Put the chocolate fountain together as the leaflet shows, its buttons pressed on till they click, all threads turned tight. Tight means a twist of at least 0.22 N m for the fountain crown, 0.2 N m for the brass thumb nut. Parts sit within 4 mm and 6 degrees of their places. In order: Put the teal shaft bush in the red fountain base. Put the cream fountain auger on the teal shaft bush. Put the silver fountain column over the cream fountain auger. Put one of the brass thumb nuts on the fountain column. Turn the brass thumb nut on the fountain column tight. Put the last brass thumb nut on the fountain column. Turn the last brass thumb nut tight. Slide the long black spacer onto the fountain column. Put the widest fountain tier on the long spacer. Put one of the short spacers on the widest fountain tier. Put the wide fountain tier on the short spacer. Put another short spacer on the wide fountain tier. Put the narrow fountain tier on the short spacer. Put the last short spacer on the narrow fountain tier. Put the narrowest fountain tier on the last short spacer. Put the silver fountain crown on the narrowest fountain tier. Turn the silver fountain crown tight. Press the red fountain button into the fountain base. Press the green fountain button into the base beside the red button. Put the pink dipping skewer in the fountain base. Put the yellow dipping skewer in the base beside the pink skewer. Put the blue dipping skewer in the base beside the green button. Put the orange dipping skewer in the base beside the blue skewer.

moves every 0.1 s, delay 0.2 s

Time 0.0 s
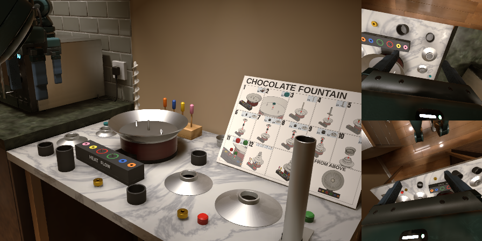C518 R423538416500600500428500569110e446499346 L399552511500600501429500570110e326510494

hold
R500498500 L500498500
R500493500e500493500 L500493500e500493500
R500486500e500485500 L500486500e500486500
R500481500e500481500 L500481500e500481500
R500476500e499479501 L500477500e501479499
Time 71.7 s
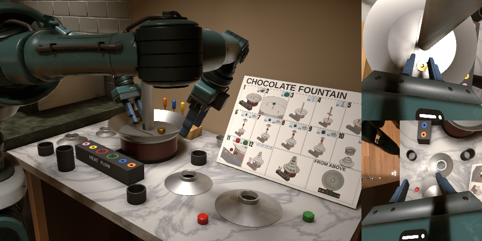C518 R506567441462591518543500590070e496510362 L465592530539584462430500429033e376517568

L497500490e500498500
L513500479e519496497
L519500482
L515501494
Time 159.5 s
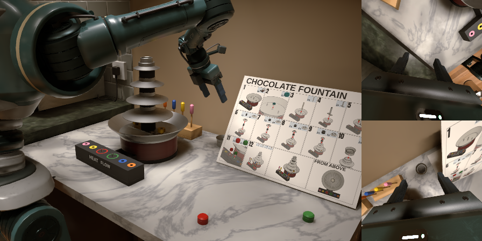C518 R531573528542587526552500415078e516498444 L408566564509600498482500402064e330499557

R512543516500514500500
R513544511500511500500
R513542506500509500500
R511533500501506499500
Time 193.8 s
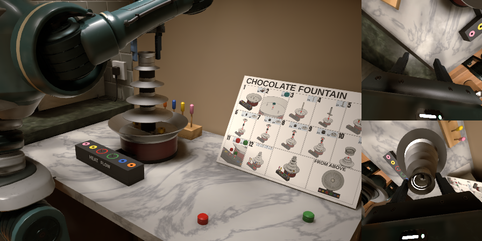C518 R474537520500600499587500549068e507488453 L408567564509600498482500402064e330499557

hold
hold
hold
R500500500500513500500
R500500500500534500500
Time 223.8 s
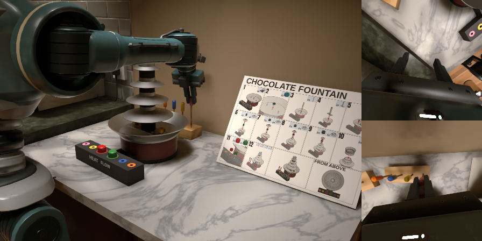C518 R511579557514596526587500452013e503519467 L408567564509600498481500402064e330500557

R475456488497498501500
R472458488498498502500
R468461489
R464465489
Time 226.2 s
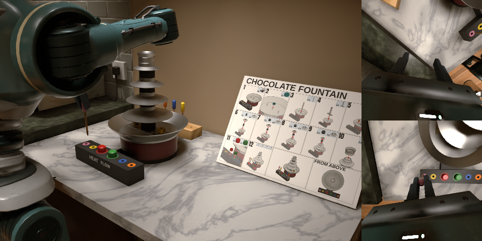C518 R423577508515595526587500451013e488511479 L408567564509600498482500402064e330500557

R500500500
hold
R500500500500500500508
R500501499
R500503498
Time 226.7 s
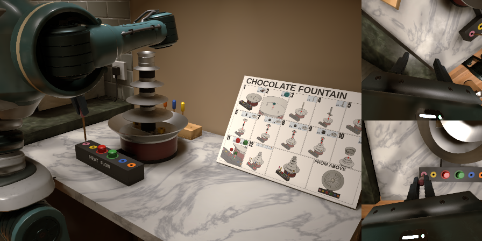C518 R423579508514595526587500451013e488511479 L408567564509600498481500402064e330500557

R501504499
R500505500
R500508500
R500512500
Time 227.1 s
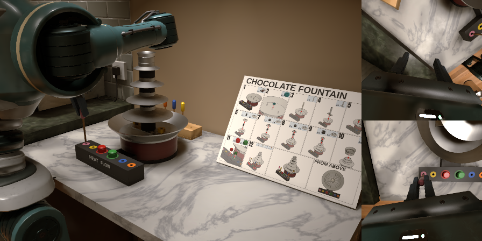C518 R423580507514595526587500451014e488512479 L408567564509600498482500402064e330500557

R500516500
R500519500
R500517500
R500513500
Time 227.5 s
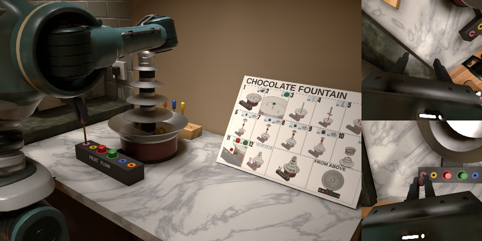C518 R423586507514595526587500451014e487516480 L408567564509600498482500402064e330500557

R500507500
hold
hold
R500501499499500500520
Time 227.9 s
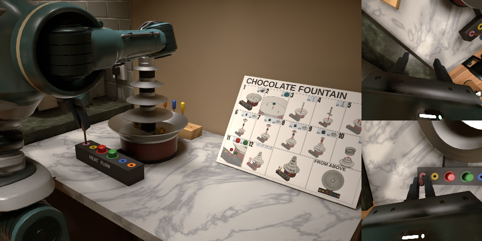C518 R423590507514595526587501451014e487518480 L408566564509600498482500402064e330500557

hold
R500500500
hold
hold
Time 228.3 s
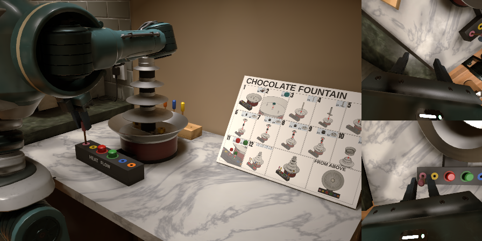C518 R423590507514596526587500451034e487518480 L408567564509600498481500402064e330500557

R500500500
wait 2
R500492500
R500479500e501485499
R503469506501499500500
R509467517
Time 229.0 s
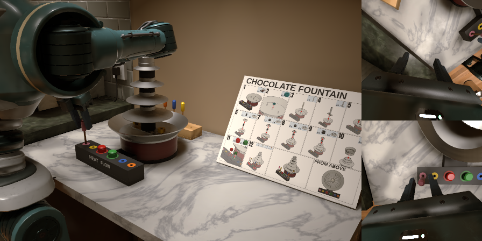C518 R423588507514596525587500451034e487515480 L408567564509600498481500402064e330500557

R516469527500498499500
R521473535500497499500
R524477539501496500500
R525480540502495499500
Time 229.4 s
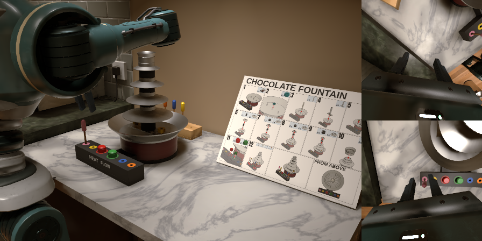C518 R428574516514595527588500453034e491508476 L408567564509600498481500402064e330500557

R526482541502494499500
R526484542502494499500
R529487541502494499500
R531490540502493499500
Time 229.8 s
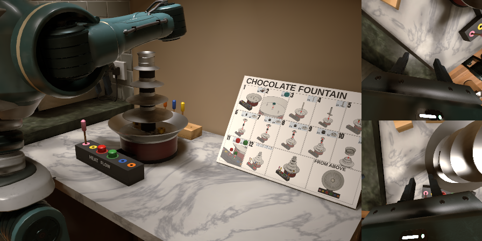C518 R439565534513595530592500460034e494505474 L408566564509600498482500402064e330500557

R534494536501493500500
R538498533500493500500
R541503528500493500500
R543508523499493500500
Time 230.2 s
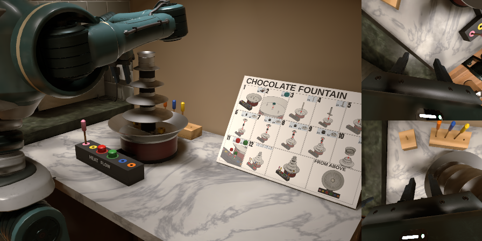C518 R454561551510594532595500469034e495507473 L408567564509600498482500402064e330500557

R545513518499493500500
R546515513499492500500
R546517509499491500500
R546519506498491500500
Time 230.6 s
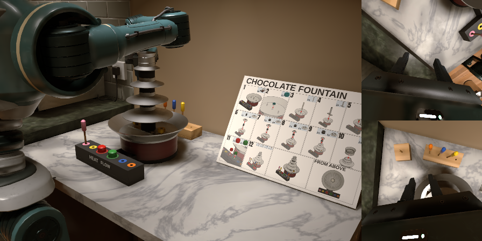C518 R473565560507595532598500480034e497512472 L408567564509600498481500402064e330500557

R545519504498491500500
R543518503499490500500
R536516501499492500500
R527512500499494500500
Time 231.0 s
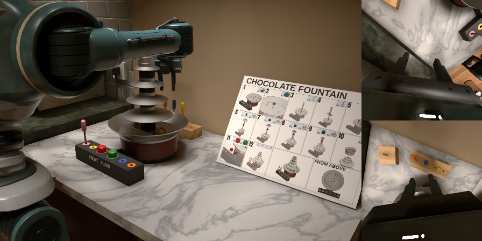C518 R491572563503595530600500492034e498517471 L408567564509600498481500402064e330500557

R515507500500496500500
R507503500
R502501500500500499500
hold
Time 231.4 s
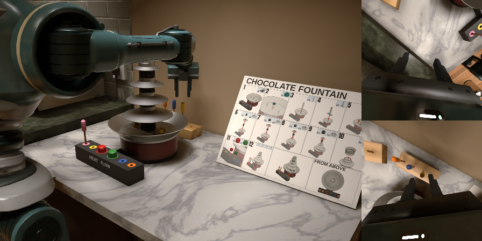C518 R504578563499596529600500502034e498521472 L408567564509600498482500402064e330500557

hold
R498508502500500500490
R497517503
R497522504
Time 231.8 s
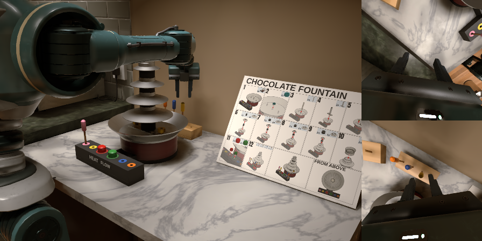C518 R504578563500596529600500502032e497522472 L408567564509600498482500402064e330500557

R498522504
R499520503
R500515502
R500508501
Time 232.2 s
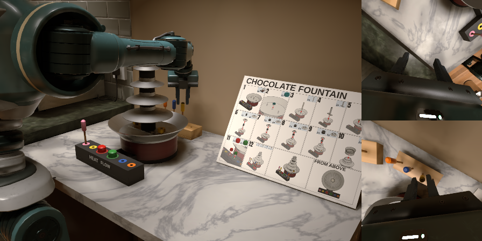C518 R503588565500596529600500502024e493527475 L408567564509600498482500402064e330500557

hold
hold
R500500500
R500500500500500500476
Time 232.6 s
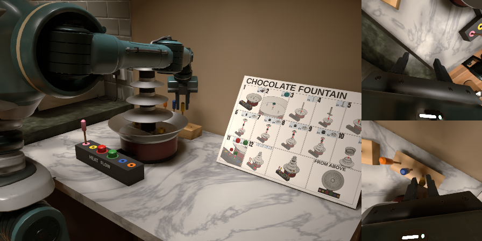C518 R503591565500596529600500502024e492528475 L408567564509600498481500402064e330500557

hold
R500500500
hold
R500498500
R500486500
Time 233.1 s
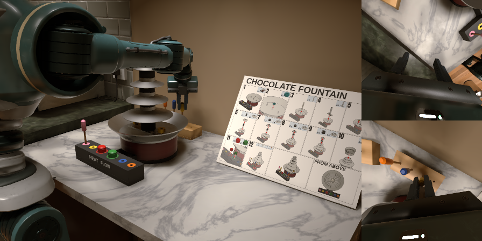C518 R503591565500596529600500502013e492528475 L408567564509600498481500402064e330500557

R500472500
R495464497501498500500
R489461493502495500500
R484457489503493501500
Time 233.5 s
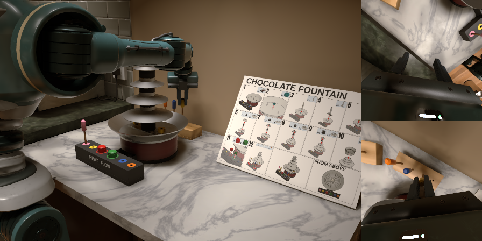C518 R503583565500596530600500502013e496523473 L408567564509600498481500402064e330500557

R479455487504491501500
R476456486505491501500
R474457485505491501500
R473459484504491502500
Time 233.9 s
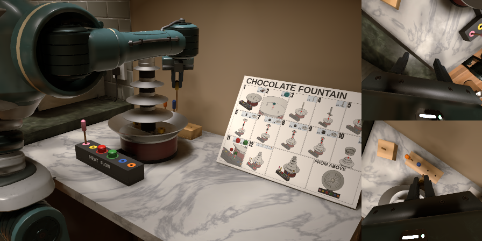C518 R495564560496594535599499514013e505514465 L409567564509600498481500402064e330500557

R471460484504491502500
R467463483505492502500
R463468482505494502500
R460478480505496502500e506488488
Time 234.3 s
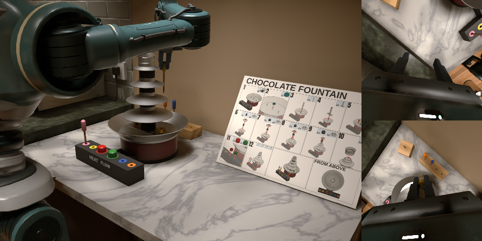C518 R484547554490591540597500525013e508508460 L408567564509600498482500402064e330500557

R457488477505498501500
R457497473503500501500
R458502470
R463508466498499500500
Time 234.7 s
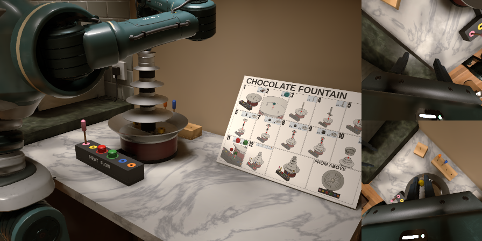C518 R464537543485587547595499531013e511502454 L408567564509600498482500402064e330500557

R467512463496499499500
R471520463495500499500
R474528464494501498500
R477534466493501498500e496502507
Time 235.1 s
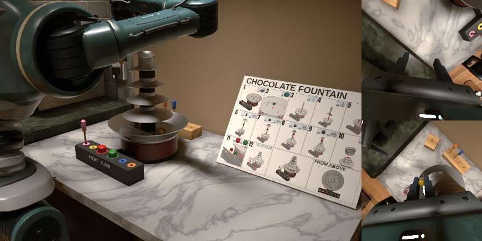C518 R448541528486588544595499531013e511501453 L408567564509600498482500402064e330500557

R479537469494501498500
R481538471494501498500
R482540471494502499500
R483540473495502499500
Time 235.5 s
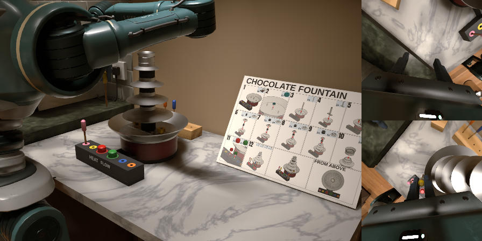C518 R438556513489593536595499530013e509504457 L408567564509600498482500402064e330500557

R486538477495501498500
R490531484496501499500
R494523491
R498512496
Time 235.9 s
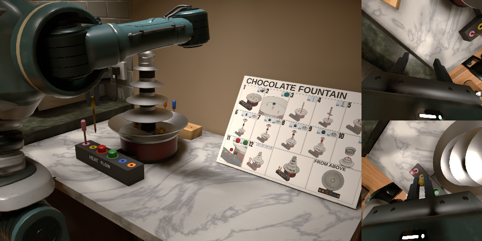C518 R431572503492595530596499528013e507510462 L408567564509600498481500402064e330500557

hold
hold
hold
hold
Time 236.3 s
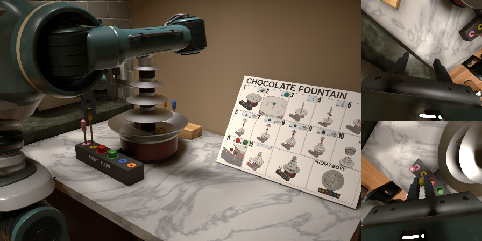C518 R430578501492596528596500527013e506513464 L408567564509600498481500402064e330500557

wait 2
R500500501
hold
R500500500
hold
R500500500500500500508
R501502499
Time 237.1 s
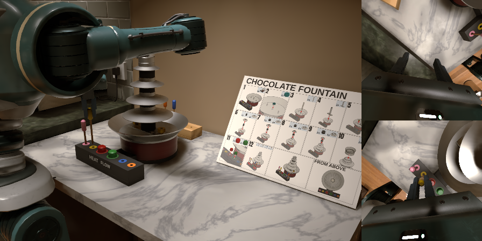C518 R430578501492596528596500527013e506513464 L408567564509600498482500402064e330500557

R501504499
R500505499
R500506500
R500508500
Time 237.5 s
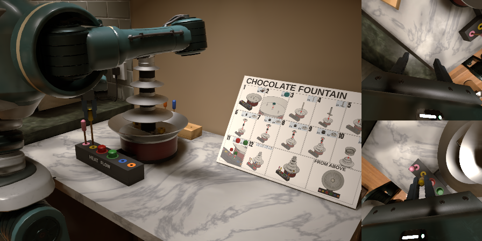C518 R430579500492596528596500527014e506514464 L408567564509600498482500402064e330500557

R500511500e498502502
R500516499e498506503
R500520500
R500518500
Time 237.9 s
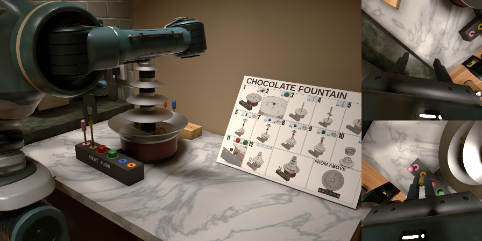C518 R430585500492596528596500527014e505516464 L408567564509600498482500402064e330500557

R500512500
R500506500
hold
hold
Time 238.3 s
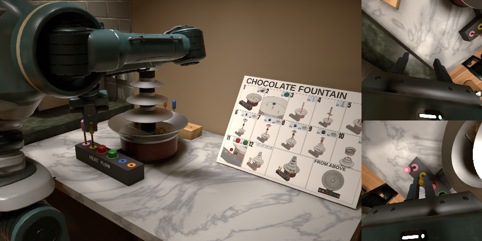C518 R430590500492596528596500527014e505520464 L408566564509600498481500402064e330500557

R500501500499500500526 L514502501500495499470
L529504503500491498500
R501500500500500500500 L541505504500487498500
R501497500 L546506504500485497500e543491509
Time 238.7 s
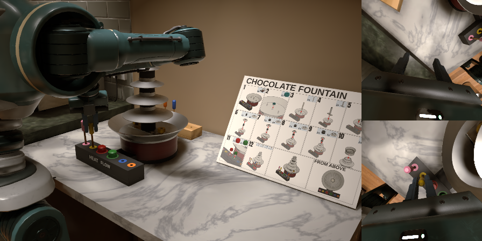C518 R430590500492596528596500527022e505520464 L413567564510599498486500401057e332499558

R500485500 L548506504500484496500e544493507
R501472499500499500500 L549506504501484496500e544496505
R512466496501494500500 L550507505501484496500e545500503
R525467492501489500500 L550507505501484496500e545501500
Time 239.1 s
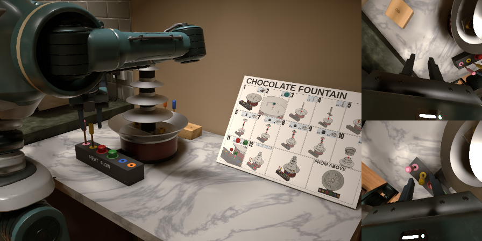C518 R430584500492596528596500528040e506516464 L436570566515599502512500401034e355496562

R534469489502485501500 L550506505501484496500
R539473487502483502500 L549506505502484496500
R542478486502482501500 L549507505502483497500
R544481485501481501500 L549506505502483497500
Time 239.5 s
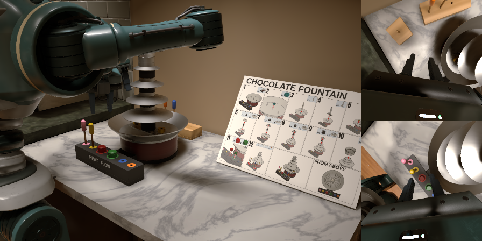C518 R444570496485595529588500547040e518508444 L457573567519598507536500407034e375497561

R545484485501482501500 L548506506503484497500
R546486485501482502500 L548506506503484497500
R547487485501481502500 L546506506502485497500
R547487485501481501500 L541506505502486497500
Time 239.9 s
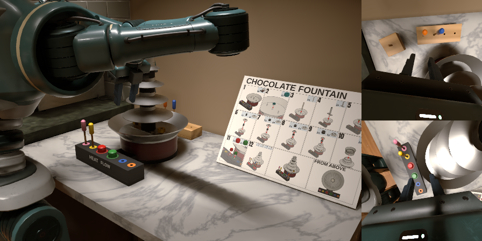C518 R464562489475593526572500569040e524509415 L479576569520597515558500419034e396502554

R547487485501481501500 L532504504503489498500
R546487485501482502500 L522502504502493498500
R547487485501482502500 L511501503501496499500
R546487485501481501500
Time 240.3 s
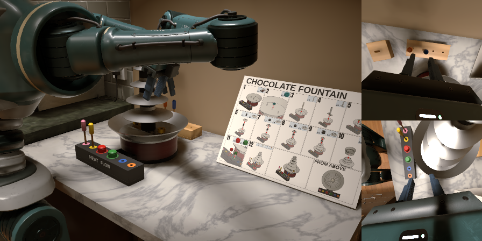C518 R485556482466592520551500586040e523511399 L494578570520596520571500430034e411509545

R545486486501482501500e498496493
R542487487500484501500
R534490490500487501500
R523494493500490500500
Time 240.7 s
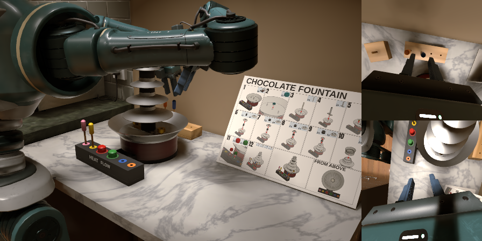C518 R503551477460591513530499596040e522511395 L495578571520596521572500431034e412509544

R511497497
hold
R500500500
R500500500500500500500
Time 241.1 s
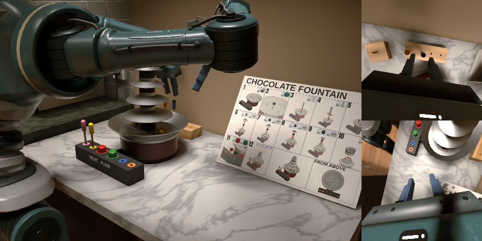C518 R511548474459591508518500598040e522511396 L495578571520596521572500430034e412509544

hold
L501502500500500500490
L503509500
L506516500
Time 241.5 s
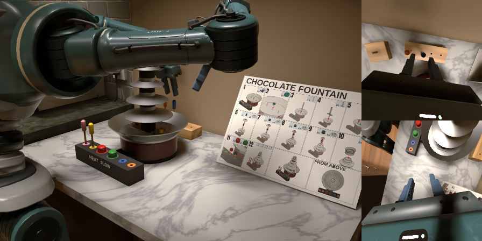C518 R511548474459591508518500598040e522511396 L495578571520596521572500431030e412510544

L506520501
L504522501
L503519501
L502515501
